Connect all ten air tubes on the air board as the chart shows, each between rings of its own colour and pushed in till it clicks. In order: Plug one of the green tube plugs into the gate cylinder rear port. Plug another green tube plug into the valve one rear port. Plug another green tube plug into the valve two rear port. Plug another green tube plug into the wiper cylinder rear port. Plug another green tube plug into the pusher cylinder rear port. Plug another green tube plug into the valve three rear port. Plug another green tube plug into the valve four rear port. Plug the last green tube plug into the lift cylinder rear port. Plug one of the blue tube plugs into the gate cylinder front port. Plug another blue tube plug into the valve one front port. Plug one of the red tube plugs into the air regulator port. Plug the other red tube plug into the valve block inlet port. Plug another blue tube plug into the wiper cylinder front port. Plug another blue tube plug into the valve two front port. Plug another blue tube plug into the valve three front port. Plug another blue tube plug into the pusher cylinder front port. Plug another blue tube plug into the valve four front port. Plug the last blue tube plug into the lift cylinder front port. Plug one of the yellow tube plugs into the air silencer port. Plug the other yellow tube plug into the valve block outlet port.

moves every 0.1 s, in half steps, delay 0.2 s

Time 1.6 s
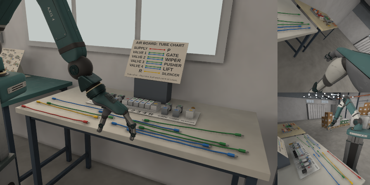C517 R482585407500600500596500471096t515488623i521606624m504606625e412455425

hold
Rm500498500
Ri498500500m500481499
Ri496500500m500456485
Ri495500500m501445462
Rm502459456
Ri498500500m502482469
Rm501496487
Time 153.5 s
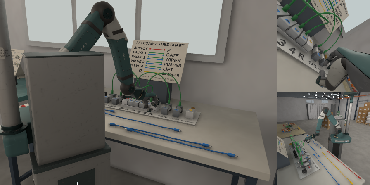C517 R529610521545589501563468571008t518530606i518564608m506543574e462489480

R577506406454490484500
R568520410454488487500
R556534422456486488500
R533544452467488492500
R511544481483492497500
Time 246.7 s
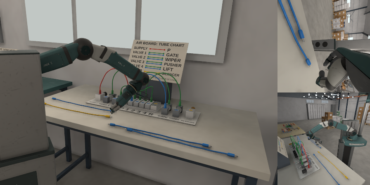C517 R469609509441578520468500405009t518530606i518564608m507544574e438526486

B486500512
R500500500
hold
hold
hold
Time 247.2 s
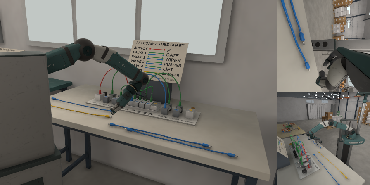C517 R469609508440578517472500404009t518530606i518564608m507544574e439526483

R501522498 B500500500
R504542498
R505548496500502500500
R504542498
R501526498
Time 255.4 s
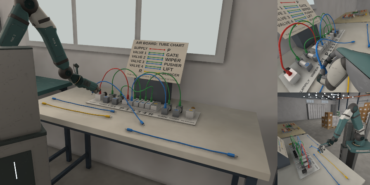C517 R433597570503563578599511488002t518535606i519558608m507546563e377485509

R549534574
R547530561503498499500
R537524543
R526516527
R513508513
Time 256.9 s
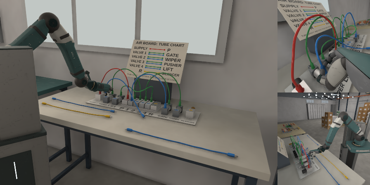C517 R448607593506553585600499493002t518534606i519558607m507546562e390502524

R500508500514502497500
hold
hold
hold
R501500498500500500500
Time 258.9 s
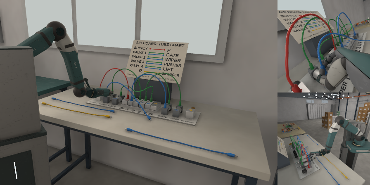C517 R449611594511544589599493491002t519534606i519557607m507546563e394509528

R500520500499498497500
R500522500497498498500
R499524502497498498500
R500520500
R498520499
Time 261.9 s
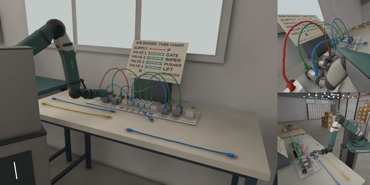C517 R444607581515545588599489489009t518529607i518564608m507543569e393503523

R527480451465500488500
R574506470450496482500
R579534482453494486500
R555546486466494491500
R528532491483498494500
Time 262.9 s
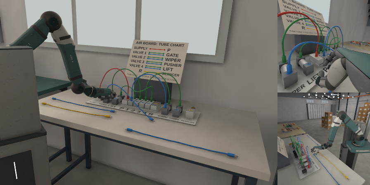C517 R456610566521573565596473499009t518529607i518564608m507543574e394498514

R500500500 B496500496
B483500484
B470501471
R506500494 B464501465
B469501471
B483500484
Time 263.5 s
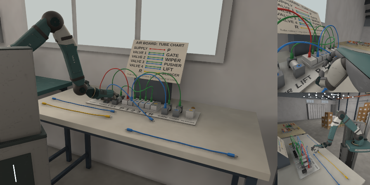C517 R467610552525573564596473493009t518529607i518564608m507543574e404498502

R495500504
hold
hold
hold
hold
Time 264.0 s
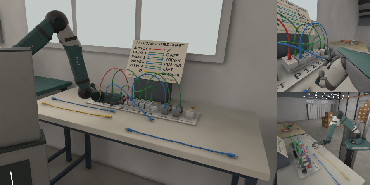C517 R473610543528573563596473489009t518529607i518564608m507543574e407498497

hold
R520500498485496498500
R544502494470490496500
R563498489456484495500
R573494483448480494500
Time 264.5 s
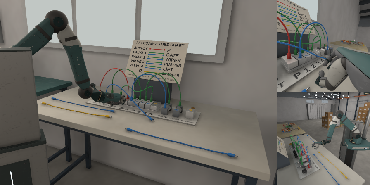C517 R476610542527577557596471494009t518529607i518564608m507543574e407498496

R577488476445476495500
R578488475444474497500
R581490474445472498500
R581492474447470499500
R582496472449466500500
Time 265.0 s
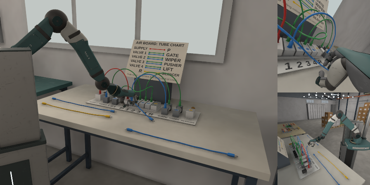C517 R496609536523595519592472528009t518529607i518564608m507543574e410499492

R579504473451464501500
R567524475457466502500
R551542477464470502500
R527548486477480500500
R509542493488490500500
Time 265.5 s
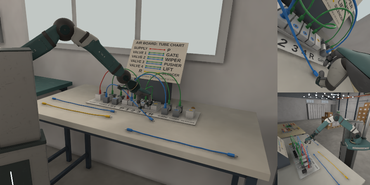C517 R516612528522596482577494563009t518529607i518564608m507543574e420510492

R499524497496496500500
hold
hold
hold
R508516502504502489500
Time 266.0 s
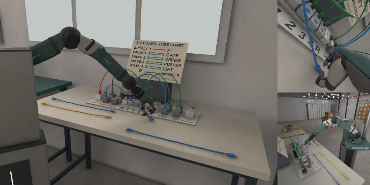C517 R519619526523594476572500569009t518529607i518564608m507543574e423514493

R515532502509502477500
R512538500507502481500
R506532501503500490500
R502518501
hold
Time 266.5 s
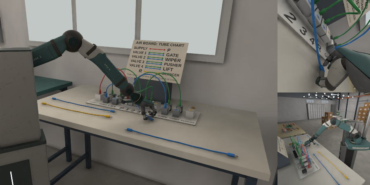C517 R521626527534592480572488568009t518529607i518564608m507543574e425519493

hold
Rt499506500i500495500
R500500500
Ri501495500
Rt500500499
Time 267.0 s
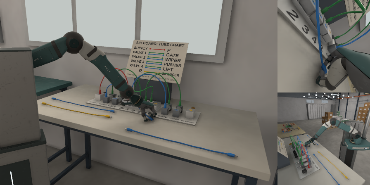C517 R521627527534592480572488568004t517533607i518560608m507543574e425520493

Rt501503497i501494497m499500499
Rt502511493i502488492m500500497
Rt502516490i503484489
Ri503485491m500500497
Rt502517491i504484490m500500497
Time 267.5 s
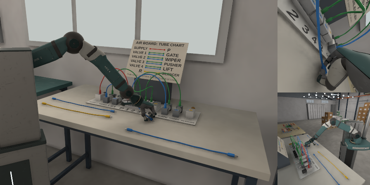C517 R521627527534592480572488568001t518535605i519558607m507543571e425520493

Ri503483490m500500497
Rt502516492m500500497
Rm500500497
R500496500
R500486500m500500497
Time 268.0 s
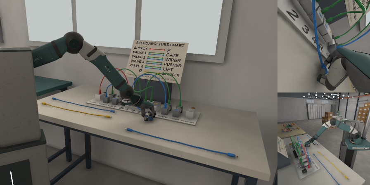C517 R521627527534592480572488568000t518535605i519557608m507544567e425520493

R498474503503502499500
R488468512507504500500
R478468524511506502500m500501499
R470474534515508502500
R467482539520510502500
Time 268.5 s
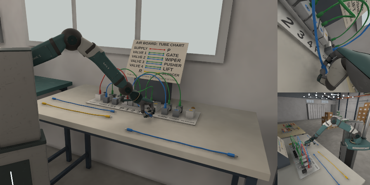C517 R519621530533593484574485566000t518535605i519557608m507544564e422515494

R461486542520510505500
R458486542522510506500
R454486545525510506500
R454486545525510506500
R450486545526510507500
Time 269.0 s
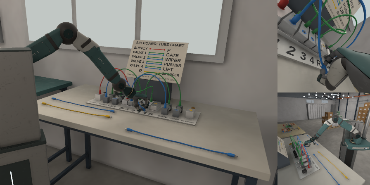C517 R507616543529596502581475553001t518535605i519557608m507545563e417509497

R447484545528512508500
R442482547530510509500
R438482545530510509500
R434482544532510510500
R429482544532512512500
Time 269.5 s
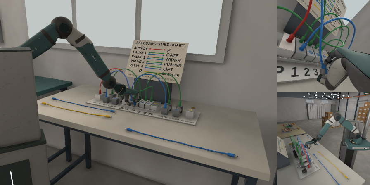C517 R493612554524594523587469538001t518535605i519557608m507545563e410503500

R428480543534512513500
R422478540536512514500
R416476538539510517500
R414472535540510519500
R409470531540510522500
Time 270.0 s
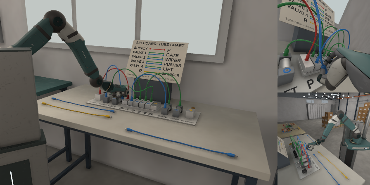C517 R470605567515583554595472516001t518535605i519557608m507545563e401496503

R402470527542510523500
R396466522545510527500
R397464515544508529500
R410470509538506525500
R430476507530504520500t502515492i503483488m500501499
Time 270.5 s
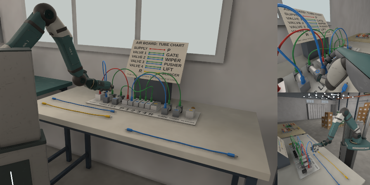C517 R444595573505557582600492499001t518535605i519557608m507545563e390489503

R460488504516502512500
hold
hold
hold
hold
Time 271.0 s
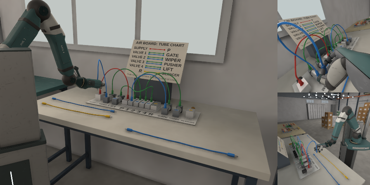C517 R437592573502549587600500498001t518535605i519557608m506545562e386487503

hold
B496500500
B486500500
B474500499
R502498497 B461500497
B451500496
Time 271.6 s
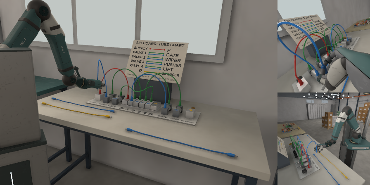C517 R438592571502549587600500498001t518535605i519557608m506545562e388487498

B444501496
B439501497
B438500500
B439500501
B444500499
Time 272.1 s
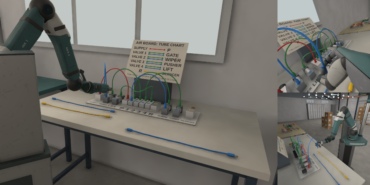C517 R455592542502549587600500498001t518535605i519557608m506545562e404487472

B452501499
B462500500
B474500502
B487500500
hold
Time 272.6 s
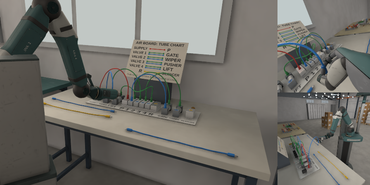C517 R467592521502549587600500498001t518535605i519557608m506545562e416487451

hold
hold
hold
hold
R512502526503498499500 B500500500
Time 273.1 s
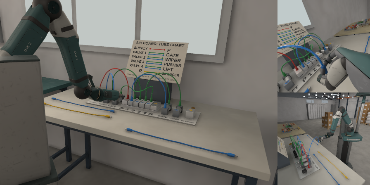C517 R468592521502549587600500497001t518535605i519557608m506545562e417487451

R528506554
R541510579504496498500
R549510593505496499500
R553510597505496499500
R553512597
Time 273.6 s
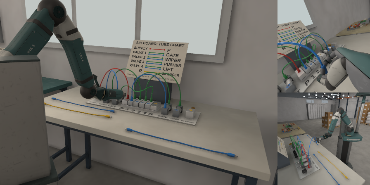C517 R476594537501546589600499500001t518535605i519557608m506545562e421494458

R555518594503498499500
R555524587503498499500
R554528577
R550530568t502515493i503483487
R547528558
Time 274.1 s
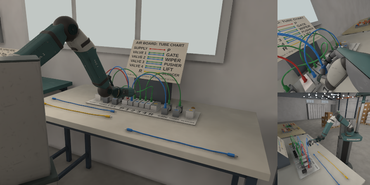C517 R490600562498544590600499503001t518535605i519557608m506545562e429510470

R542526551t502517490i503482489
R534520537
R525512524
R514504511
hold
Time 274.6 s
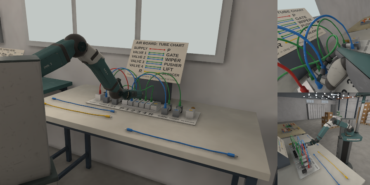C517 R500606574498544590600499503001t518535606i519557608m507545562e433524476

hold
hold
hold
R502508497
R503516495
R502518497
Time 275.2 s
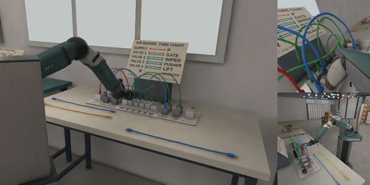C517 R501606574498544590600498502001t518535606i519557608m506545562e434525476

R501516498
R500514500495498497500
R499510502490496497500
R499506502492498498500
hold
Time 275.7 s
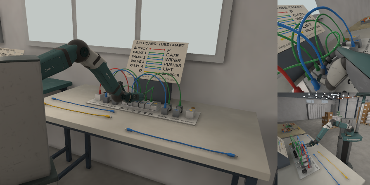C517 R501610574498546589600497503001t518535606i519557608m506545562e434527477

hold
R500510500498500499500
R499518502
R499520502498500499500
R498522499498498499500
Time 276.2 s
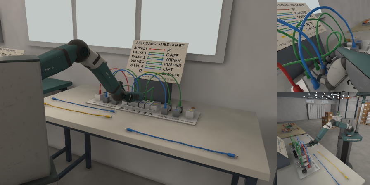C517 R501611574498549587600496504001t519535605i519557608m507545562e434528477

R498526499497498498500
R499530502
R499524502
hold
R498514499
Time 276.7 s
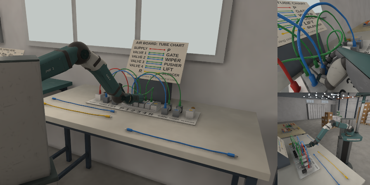C517 R501613574498549587600494505001t520535605i519557608m506545562e435530478

R498506499
R497500501
R499496502
R499496502
hold
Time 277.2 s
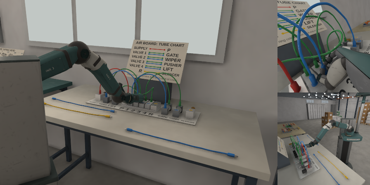C517 R501613574498550586600495506001t519535605i519557608m506545562e435528477

hold
Rt501516492i503484490m500499501
R500500500t500508496i501493495m500499505
Rt499498501i499503499m500500507
R499500497t499494503i499507500m500499510
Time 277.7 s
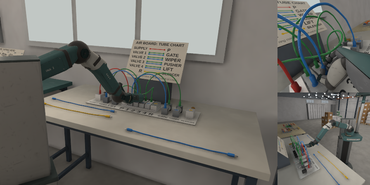C517 R501613574498550587600495505001t518535606i518558608m507544565e434528477

R500500488500502500500t499494503i499507500
R499498474t500495502
R497488463500502500500t500499499i500501500
R492480455500504500500t500501498
R483474450
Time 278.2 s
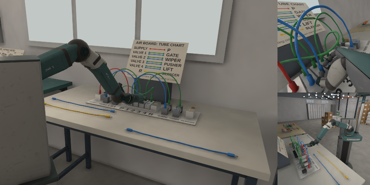C517 R501612569499550587600495504011t517528608i517565608m507544574e435525475

R470472445
R457470439497502505500
R454470437494504513500
R466480456486508531500
R477494477476512551500
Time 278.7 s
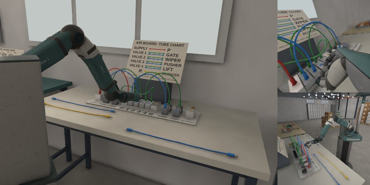C517 R492604553500551586600499501009t517530606i518564608m507543574e430509468

R480496483471518560500
R477490477469520559500
R473490472467522555500
R472496469466524552500
R474504470465526551500
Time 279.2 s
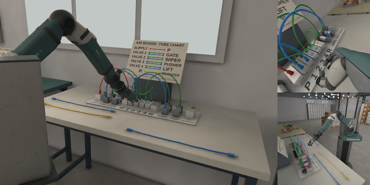C517 R484603545482568571584549475009t517530606i518564608m507543574e424498462

R474508470461528549500
R473516472458528547500
R473524472457530544500
R473526472455530540500
R472522469452528537500
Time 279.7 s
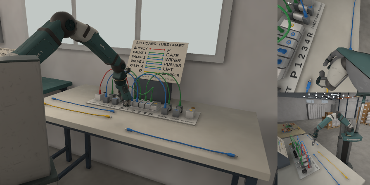C517 R477606537468579553550561439009t517530606i518564608m507544574e427503465

R474514473458524531500
R480508479466518522500
R489504487481510512500
hold
hold
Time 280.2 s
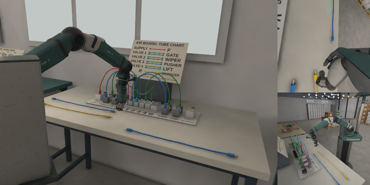C517 R471610530458584534522545414009t517530606i518564608m507543574e431516472

hold
B501500496
B504500485
B508500468
R503500499 B512499453
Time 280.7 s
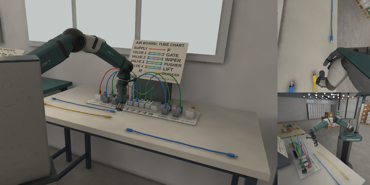C517 R473610529458584534521546413009t517530606i518564608m507543574e432516472

B515499441
R501500498500502500500 B517499435
B518499432
R500500500 B517499433
B515499439
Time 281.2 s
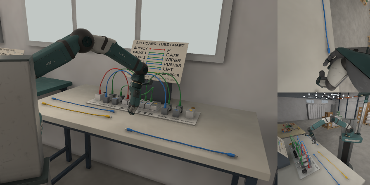C517 R498610513468584544498545411009t517530606i518564608m507543574e444516469

B513499450
B510500463
R499500502 B505500479
R499500502
R497500501
